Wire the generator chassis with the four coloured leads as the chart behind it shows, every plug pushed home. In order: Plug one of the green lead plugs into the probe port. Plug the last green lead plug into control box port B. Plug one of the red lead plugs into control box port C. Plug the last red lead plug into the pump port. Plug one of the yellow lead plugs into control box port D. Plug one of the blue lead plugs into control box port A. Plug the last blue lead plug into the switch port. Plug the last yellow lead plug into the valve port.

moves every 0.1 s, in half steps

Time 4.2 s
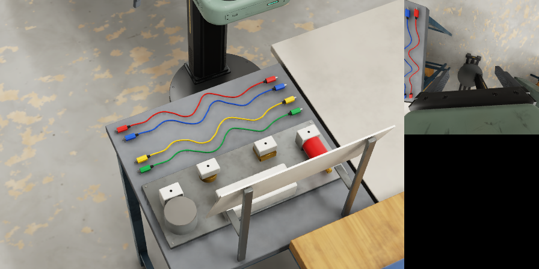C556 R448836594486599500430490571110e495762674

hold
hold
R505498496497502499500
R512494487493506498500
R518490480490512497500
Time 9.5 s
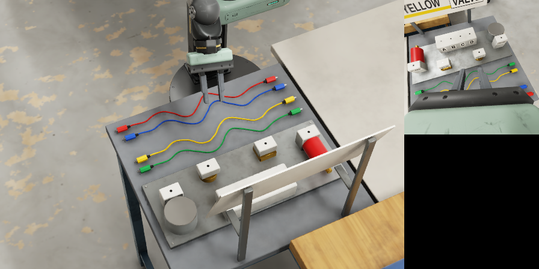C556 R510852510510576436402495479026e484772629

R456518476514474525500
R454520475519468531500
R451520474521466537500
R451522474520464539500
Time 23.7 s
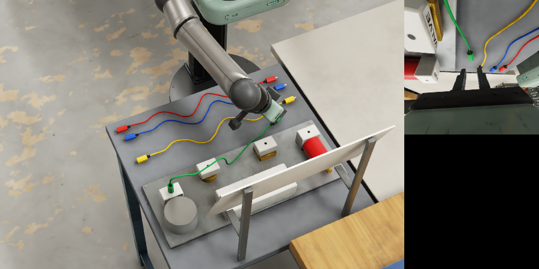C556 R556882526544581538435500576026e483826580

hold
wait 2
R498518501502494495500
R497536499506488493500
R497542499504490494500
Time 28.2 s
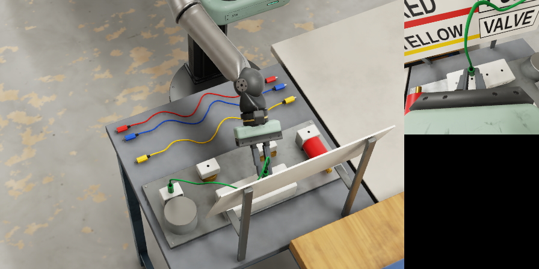C556 R542869465517563424402501478014e483816584

hold
hold
R501504502498500501500
R501508502
R501508502
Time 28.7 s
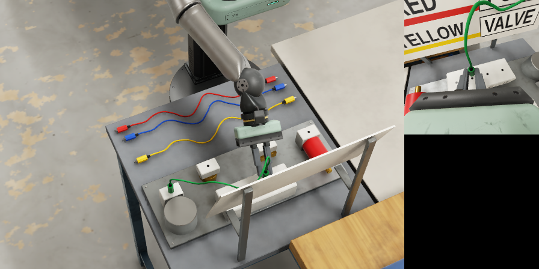C556 R542869465517562424402500478014e483816584

R501510502
R501510502
R501510502
R501510502
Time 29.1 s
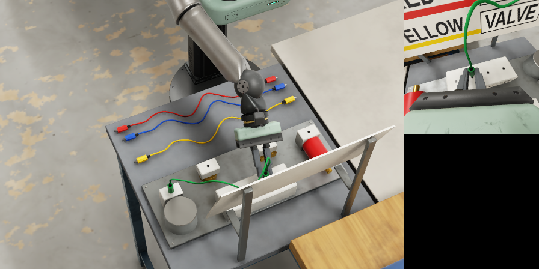C556 R542871466517562424402500478014e483816584

R501510502
R500510500
R500510500
R500510500
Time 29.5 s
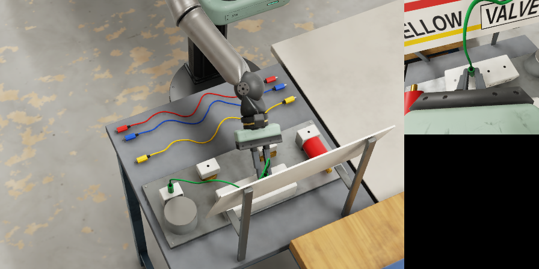C556 R542874466517562424402500478014e483817584

R502510499
R502512499
R500512500
R500514500
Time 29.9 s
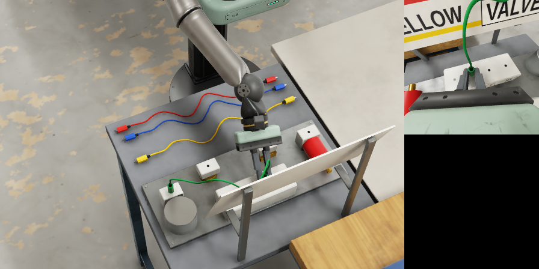C556 R543875466517562423402500478014e483818584

R500518500
R500520500
R500524500503500501500
R500526500
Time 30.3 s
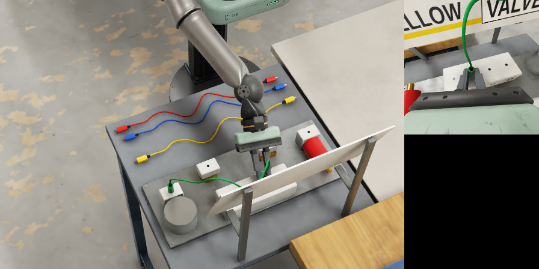C556 R543877466517561423402500478014e483819583

R500524500
R500530500
R499502498503500501500
hold
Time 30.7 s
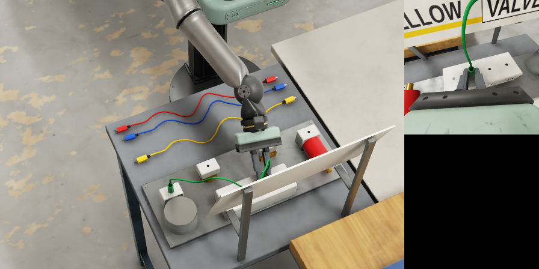C556 R543877466517561423402499478014e483818584

hold
hold
hold
hold
R500500500502500499500
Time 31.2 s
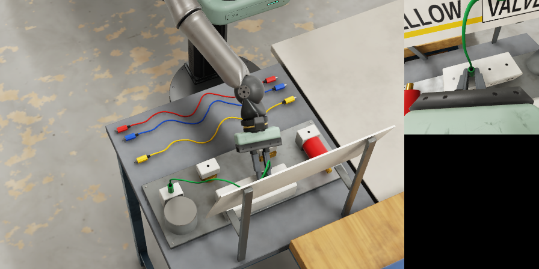C556 R543877466517562423402499478014e483818583

R500498500
hold
R500496500
hold
hold
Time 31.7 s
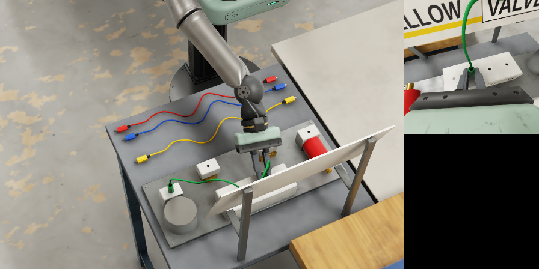C556 R543877466517563424402500478014e483818583

R500496500500500500514
R500496500500500500512
hold
hold
